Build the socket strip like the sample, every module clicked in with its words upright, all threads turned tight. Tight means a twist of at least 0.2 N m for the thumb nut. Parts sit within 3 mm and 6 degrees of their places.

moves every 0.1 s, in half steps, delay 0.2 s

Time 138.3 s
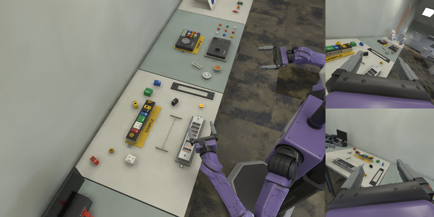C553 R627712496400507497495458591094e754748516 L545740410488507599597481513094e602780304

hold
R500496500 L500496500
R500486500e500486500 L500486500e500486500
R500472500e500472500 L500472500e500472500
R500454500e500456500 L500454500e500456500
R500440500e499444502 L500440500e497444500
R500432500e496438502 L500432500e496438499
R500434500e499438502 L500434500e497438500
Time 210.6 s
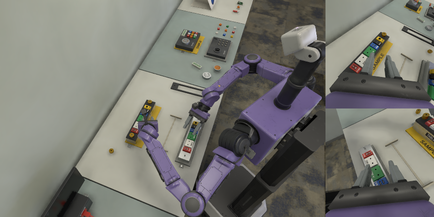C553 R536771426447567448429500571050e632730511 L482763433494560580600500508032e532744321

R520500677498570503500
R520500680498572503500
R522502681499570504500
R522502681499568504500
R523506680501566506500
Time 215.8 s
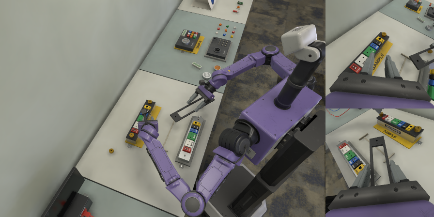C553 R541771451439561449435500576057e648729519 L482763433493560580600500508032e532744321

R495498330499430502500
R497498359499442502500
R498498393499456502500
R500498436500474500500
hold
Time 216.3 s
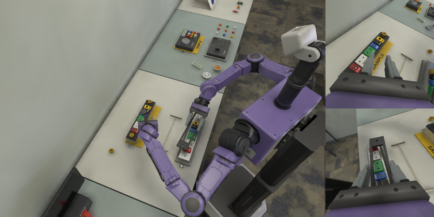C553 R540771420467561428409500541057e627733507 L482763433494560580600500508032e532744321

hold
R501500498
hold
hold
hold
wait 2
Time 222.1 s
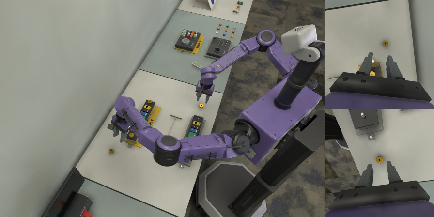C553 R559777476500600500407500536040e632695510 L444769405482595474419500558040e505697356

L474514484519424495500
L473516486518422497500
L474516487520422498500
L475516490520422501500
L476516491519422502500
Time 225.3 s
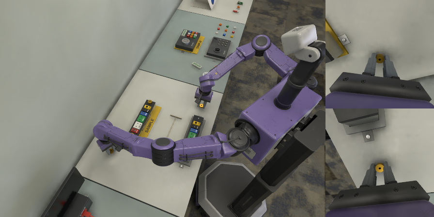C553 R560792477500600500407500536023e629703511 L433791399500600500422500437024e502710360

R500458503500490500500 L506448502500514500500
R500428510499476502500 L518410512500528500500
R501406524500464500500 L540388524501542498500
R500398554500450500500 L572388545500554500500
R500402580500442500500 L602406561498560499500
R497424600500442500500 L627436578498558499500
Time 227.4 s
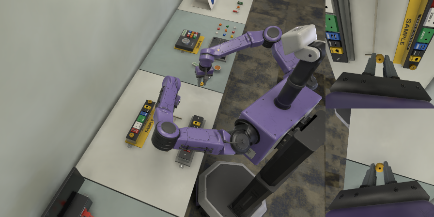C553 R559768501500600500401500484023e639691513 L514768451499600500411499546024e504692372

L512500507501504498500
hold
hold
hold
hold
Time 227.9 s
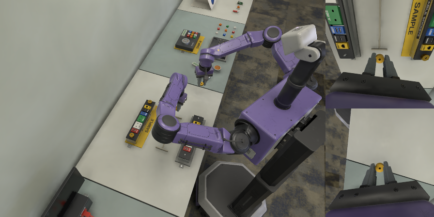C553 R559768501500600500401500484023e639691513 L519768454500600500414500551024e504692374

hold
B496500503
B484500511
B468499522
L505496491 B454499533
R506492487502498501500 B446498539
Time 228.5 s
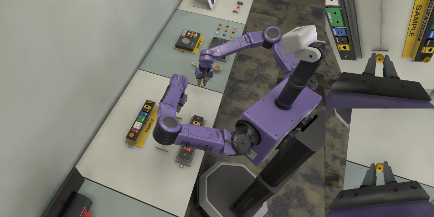C553 R559769496500600499402500482023e640692509 L521769448501600499413501549024e509692367

B444498539
L501498498 B450498535
R498502506500500500500 B463499525
B480500514
R497504510 L495504509 B494500510
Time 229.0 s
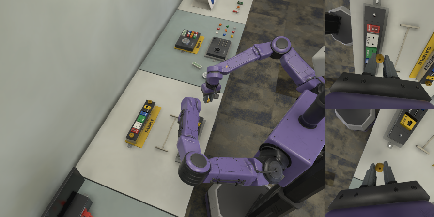C553 R566768465499600500405499468023e643691490 L534768413500600501407499537024e531692332

B500500521
R496504505 L495504503498500499500 B501500540
B500500554
B500500555
R501496493 B500500545
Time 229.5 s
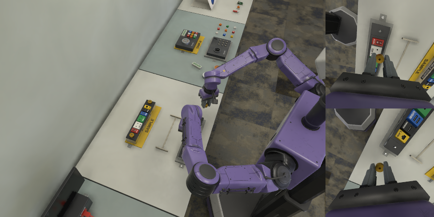C553 R558769456500600499409500459023e633691488 L531768401500600500404500528024e537692319

B500500526
hold
R502500507 L502498507
hold
hold
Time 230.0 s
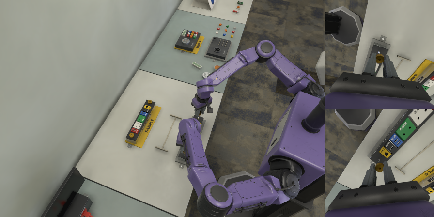C553 R551768447500600500413500452023e623691485 L530768390500600500402500519024e542692309

hold
R500500500 L500500500
hold
hold
hold
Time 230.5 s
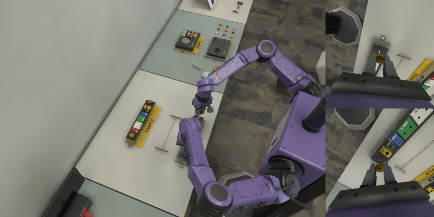C553 R552768447500600500412500452023e623691486 L530768390500600500402500520024e542692309

hold
hold
hold
hold
R501518498 L500518500
R501536498 L501538498500498500500
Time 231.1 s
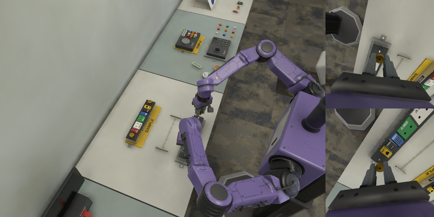C553 R552768447500600500412500452023e623691486 L530768390500600500402500520024e542692310

R501548498 L501548498
R500546497 L498548499
R500538500 L500538500
R501532498 L500532500
L501520498
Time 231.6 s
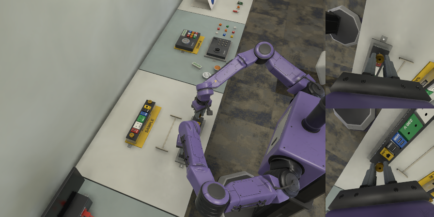C553 R552776447500600500412500452023e622695486 L530776390500600500402500519024e541695311

hold
R500504500 L500504500
hold
hold
hold
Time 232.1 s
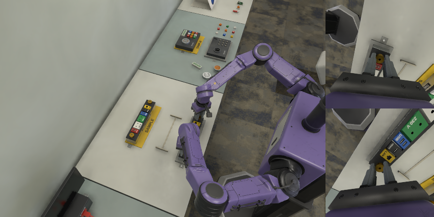C553 R552779447500600500412500452023e621696486 L530779390500600500402500519024e540696311

R501502498 L500502500
R501506498500506500500 L500506500500508500500
R501506498500542500500 L500506500500550500500
R500504500500584500500 L500504500500598500500
R498502499500620500500 L500504500500636500500
R497502500500638500500 L500504500500654500500
R497502500500644500500 L501502498500662500500
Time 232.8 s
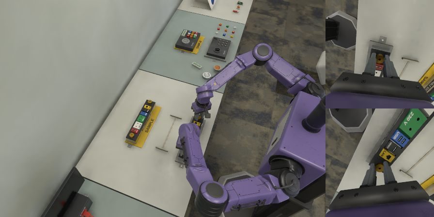C553 R552779446500600500403500475023e621697486 L530779390500600500411500546024e540695312

R497502500500644500500 L501502498500664500500
R497502500500644500500 L501502498500666500500
R497502500500646500500 L501502498500664500500
R497502500500646500500 L500502497500664500500
R499502502500646500500 L500502497500664500500
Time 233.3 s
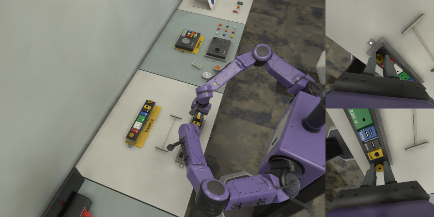C553 R552779447500600500424500564023e621699486 L530779390500600500499500600024e541693312

R499502502500646500500 L500502497500664500500
R499502502500646500500 L500502497500664500500
R499500502500646500500 L498502499500664500500
R499500502500646500500 L498502499500664500500
R499500502500646500500 L497502498500664500500
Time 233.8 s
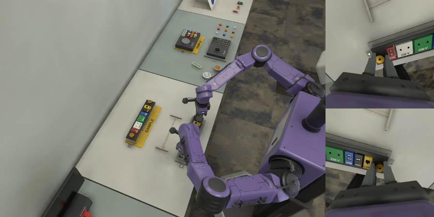C553 R551779447500600500511500599023e621701487 L530779390500600500589500546024e541691314

R499500502500646500500 L497502498500664500500
R499500502500646500500 L497502498500664500500
R500500500500646500500 L497502498500664500500
R500500500500646500500 L497502498500664500500
R500500500500644500500 L497502498500664500500
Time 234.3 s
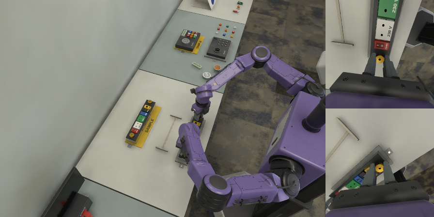C553 R551779447500600500589500546023e622703488 L530779390500600500581500442024e541689315

R500500500500644500500 L496502499500666500500
R500500500500644500500 L496502499502666501500
R500500500500646500500 L497502500502666501500
R500500500500640500500 L497502500502658501500
R500500500500612500500 L497502500500624500500
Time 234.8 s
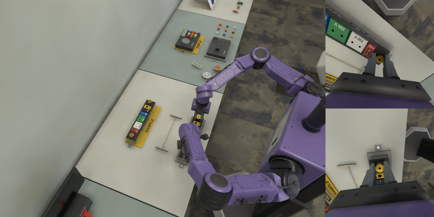C553 R552779447500600500588500453023e622706489 L530779390500600500484500401024e542688315

R500500500500578500510 L497502500500584500510
R500500500500542500508 L497502500500544500508
hold
L500500500
hold
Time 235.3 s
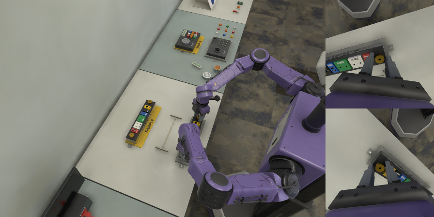C553 R552779447500600500544500410031e622708489 L530780390500600500425500434032e542687316

hold
hold
R500500500500454500500 L500500500500456500500
R500500500500408500500 L500500500500410500500
R500500500500368500500 L501500498500372500500
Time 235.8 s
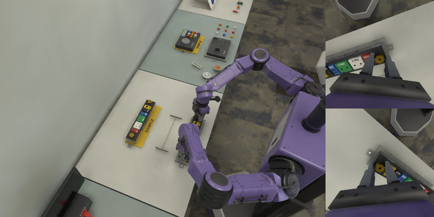C553 R552779447500600500543500410031e622708489 L530779390500600500424500435032e542687316

R500500500500352500500 L501498498500356500500
R498500499500346500500 L500498500500350500500
R498500499500344500500 L500498500500348500500
R498498499500344500500 L500500500500348500500
R500498500500344500500 L500500500502348501500
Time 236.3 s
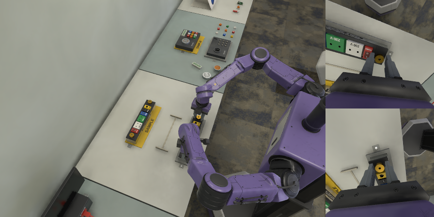C553 R552780447500600500597500475031e622705488 L530779390500600500499500400032e542688315

R500500500500344500500 L500500500500350500500
R500498500500344500500 L500500500500350500500
R500500500500344500500 L500500500500348500500
R500500500500344500500 L500500500500348500500
R500500500500344500500 L500500500500348500500
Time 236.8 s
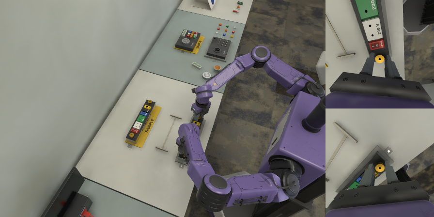C553 R551779447500600500570500571031e621701487 L530779390500600500584500446032e541689314

R500500500500344500500 L500500500500348500500
R501500498498344499500 L500500500500348500500
R500498500498344499500 L500500500500348500500
R500500500500344500500 L500500500500348500500
R502500501500344500500 L501500498500350500500
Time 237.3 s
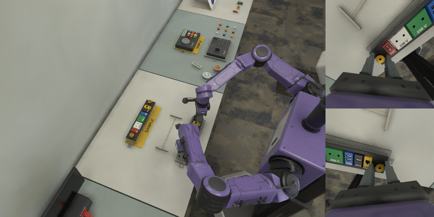C553 R551779447500600500473500596031e621699486 L530779390500600500590500544032e541691313

R502500501500344500500 L501500498500350500500
R500500500500344500500 L501500498500348500500
R500500500498344499500 L502500501500348500500
R500500500498344499500 L502500501500348500500
R500498500500344500500 L500500500498348499500
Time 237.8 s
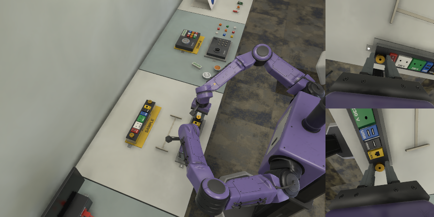C553 R552779447500600500403500525031e621697486 L530779389500600500510500600032e541693312

R500498500500344500500 L500500500498348499500
R501500498500344500500 L500498500500348500500
R500500500500350500500 L500500500500354500500
R500500500500382500500 L500500500500384500500
R500500500500426500486 L500500500500428500486
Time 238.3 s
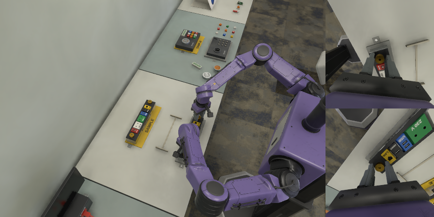C553 R552779447500600500430500428031e621696485 L530779390500600500420500560032e540695312

R500500500500504500500 L500500500500502500500
R500500500500572500500 L500500500500570500500
R500500500500622500500 L500500500500620500500
R500500500500646500500 L500500500500642500493
R500500500500654500493 L500500500500650500504
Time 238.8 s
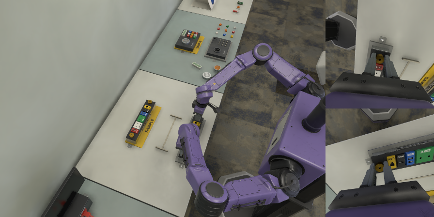C553 R551779447500600500445500416024e621696485 L530779390500600500410500544024e540695312

R500500500500656500504 L500500500500650500500
R500500500500656500500 L500500500500652500500
R500500500500656500500 L501500498500652500500
R500500500500656500500 L501500498500652500500
R500500500500656500500 L501500498500652500500
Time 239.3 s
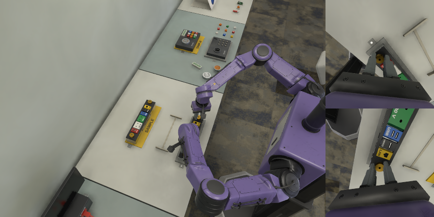C553 R552779447500600500400500504024e621697486 L530779390500600500488500599024e541693313

R500500500500656500500 L501500498500652500500
R500500500500656500500 L501500498500652500500
R500500500500656500500 L501500498500650500500
R500500500500656500500 L500500497500650500500
R500500500500656500500 L500500497500652500500
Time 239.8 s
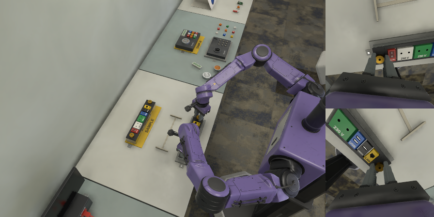C553 R552779447500600500453500588024e621699486 L530779390500600500579500562024e541691314

R500500500500656500500 L500500497500652500500
R500500500500656500500 L500500497500652500500
R500500500500656500500 L500500497500652500500
R500500500500656500500 L498500496500652500500
R500500500500656500500 L498500496500652500500
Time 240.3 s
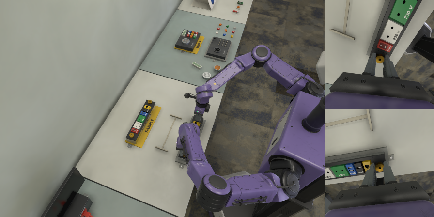C553 R551779447500600500553500585024e621702487 L530780390500600500594500465024e541689315

R500500500500656500500 L498500496500650500500
R500500500500656500500 L497500498499650502500
R500500500500656500500 L497500498499650502500
R500500500500656500500 L497500498499652502500
R500500500500656500500 L497500498499652502500
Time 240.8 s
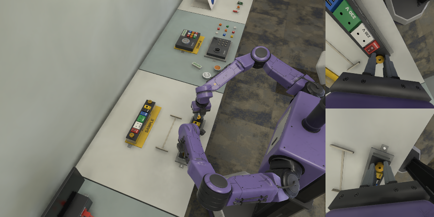C553 R551780447500600500600500496024e622704488 L530780390501600500520500402024e542688315

R500500500500650500500 L498500499500646500500
R500500500500620500500 L498500499500616500500
R502500501500582500510 L498500499500580500510
R502500501500544500508 L498500499500544500508
hold
